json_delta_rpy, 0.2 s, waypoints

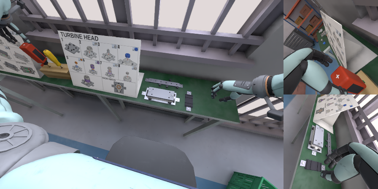R 400 -217 942, 0 0 -100, 50 86 0, 14, tips 13 27 105, 20 53 105, 6 53 105. L 465 719 1026, 0 2 -100, 10 -100 -2, 65, tips 12 0 105, 18 -79 106, 4 -78 105. Base. Head 14 52. Camera 144 19 1322, 46 15 -87, 24 -97 -4

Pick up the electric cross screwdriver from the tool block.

{"right": {"position": {"x": -0.1, "y": -0.2, "z": 0.0}, "thumb": {"thumb_x": -0.2, "thumb_y": -0.2, "thumb_z": 0.0}, "index": {"index_x": 0.0, "index_y": 0.1, "index_z": 0.0}, "middle": {"middle_x": 0.0, "middle_y": 0.1, "middle_z": 0.0}}, "left": {"position": {"x": 0.0, "y": 0.0, "z": -20.0}, "rotation": {"roll": -0.3, "pitch": 0.1, "yaw": -1.2}, "thumb": {"thumb_x": 0.2, "thumb_y": 0.3, "thumb_z": 0.0}, "index": {"index_x": 0.0, "index_y": -0.2, "index_z": -0.1}, "middle": {"middle_x": 0.0, "middle_y": -0.6, "middle_z": 0.0}}, "base": {"forward": 0.0, "left": -0.8, "turn_left": 0.0}}
